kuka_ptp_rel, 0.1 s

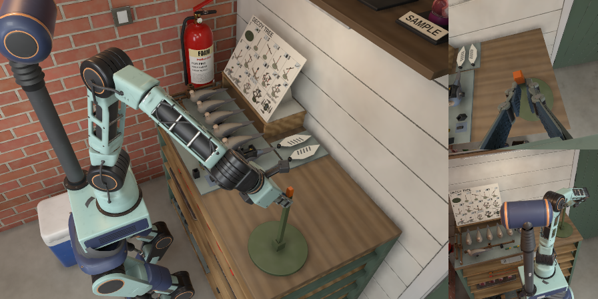R joints 27 9 -30 109 48 53 -86, 439 -325 287, 61 4 -79, 6 -100 0, 13. Torso joints 328. Base. Camera 35 -785 1092, 30 63 -72, 90 -43 0

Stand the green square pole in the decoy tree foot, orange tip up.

PTP_REL {A1 0.06, A2 0.06, A3 0.00, A4 0.12, A5 0.13, A6 -0.06, A7 -0.22}
GRIP(0.0)
